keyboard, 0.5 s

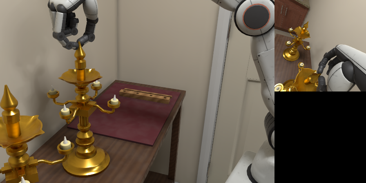R -158 231 779, 0 100 1, -78 0 -62, 0, tips 16 52 155, 30 76 157, 9 63 99, -14 59 88, -31 58 79. Base. Camera 1345, 1 42 91, 100 -2 0

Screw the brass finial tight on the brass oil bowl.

> z3 thumb 0 -13 3 index -2 13 4
